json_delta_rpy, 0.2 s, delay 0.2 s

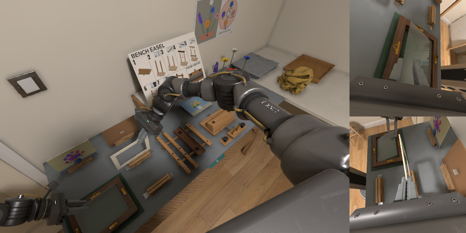R 580 -47 165, -17 65 -74, 95 30 4, 2. L 439 238 44, -4 -73 -68, -90 -28 35, 26. Base. Camera 124 -30 783, 63 -26 -73, -38 -93 0

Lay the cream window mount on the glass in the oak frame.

{"right": {"position": {"x": -29.9, "y": 35.7, "z": 1.9}, "rotation": {"roll": 0.8, "pitch": -4.1, "yaw": -0.1}, "grip": 0.00}, "left": {"position": {"x": 8.0, "y": 1.9, "z": 3.9}, "rotation": {"roll": 0.2, "pitch": -0.1, "yaw": 0.0}}}
